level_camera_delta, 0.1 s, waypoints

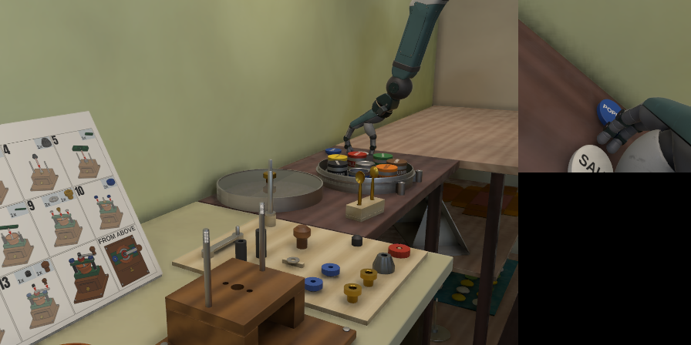R 320 366 1638, 0 100 0, -76 0 65, 61, tips 15 9 124, 24 85 125, 7 84 125. Base. Camera 1250, 0 26 97, 100 1 0

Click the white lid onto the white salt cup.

R500504500500500500499t500499500i500500500m500500500 B501500500
